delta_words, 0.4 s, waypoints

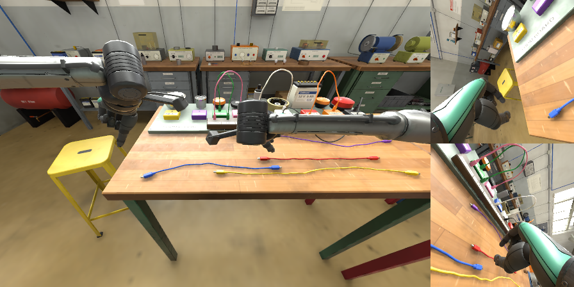R 169 277 332, 53 84 11, 17 -23 96, 10, tips 15 29 124, 15 65 126, 7 43 74, -10 40 66, -21 39 59. L -250 232 303, -45 88 -17, 39 2 -92, 11, tips 15 -29 124, 16 -65 125, 6 -44 74, -10 -41 66, -21 -39 60. Base. Head 0 27. Camera 1222, 0 64 77, 100 0 0

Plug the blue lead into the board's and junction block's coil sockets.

R right 16 down 39 near 24 tipnear 9 ccw 9 tipright 12 close 1t500500500i500500500m500500500r501500500l500500500 L left 18 down 58 near 23 tipnear 4 ccw 3 tipleft 13 close 1t500500500i500499500m500500499r500500500l500500500 B500499500
